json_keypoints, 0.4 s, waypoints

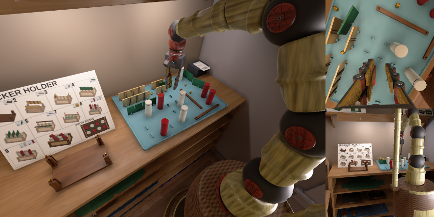R 599 -18 955, -1 -1 -100, -85 -52 1, 26. Base. Camera 58 383 1458, 58 -38 -72, -49 -87 7
{"arm": {"points": [599.3, -16.7, 1074.5, 618.1, -6.2, 954.3, 579.2, -30.0, 954.7]}, "base": [0.0, 0.0, 0.000]}

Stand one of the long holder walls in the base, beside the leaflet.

{"arm": {"points": [683.6, 124.6, 1057.5, 706.8, 125.9, 937.6, 661.1, 121.8, 937.5]}}
